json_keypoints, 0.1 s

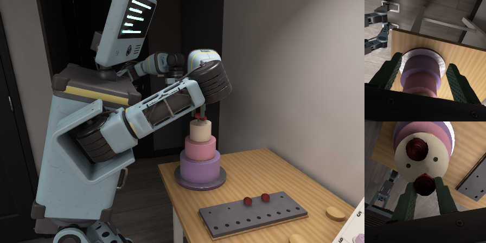R 414 21 1166, 0 0 -100, 70 -71 0, 30. L 403 287 1155, 0 -16 -99, 100 0 0, 70. Base. Camera 72 -913 1478, 27 91 -33, 96 -29 -1
{"right": {"points": [413.6, 20.9, 1286.4, 396.4, 38.3, 1166.4, 431.2, 2.8, 1166.5]}, "left": {"points": [403.1, 305.8, 1273.7, 447.9, 286.8, 1155.1, 357.9, 286.4, 1155.3]}, "base": [0.0, 0.0, 0.000]}

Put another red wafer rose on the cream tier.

{"right": {"points": [413.4, 20.4, 1276.8, 396.7, 37.4, 1156.7, 430.5, 2.8, 1156.9]}, "left": {"points": [403.0, 305.9, 1274.0, 447.8, 286.9, 1155.4, 357.8, 286.5, 1155.6]}, "base": [-0.1, 0.1, 0.000]}
